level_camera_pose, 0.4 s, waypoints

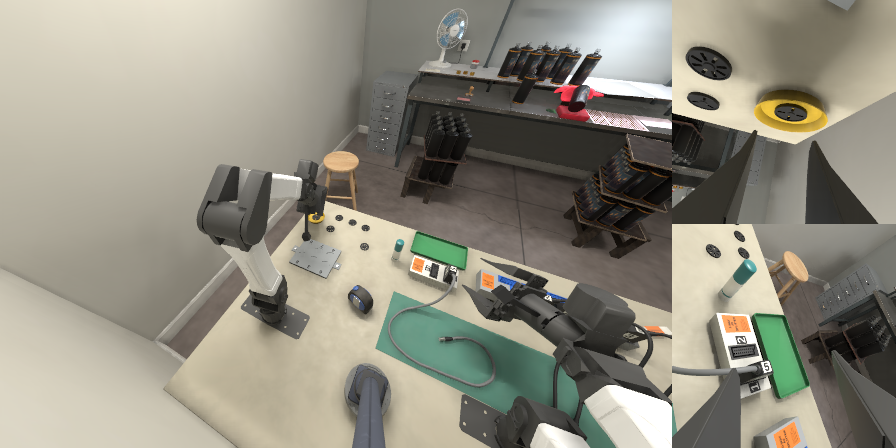R 330 469 269, -24 40 88, 40 -79 47, 75. L -80 595 598, 15 78 61, -97 1 23, 43. Camera 1445, 0 74 68, 100 0 0
R583617317476540588540421547075 L480649400515578561403501523043

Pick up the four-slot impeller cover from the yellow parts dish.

L480656405514578561403500523043
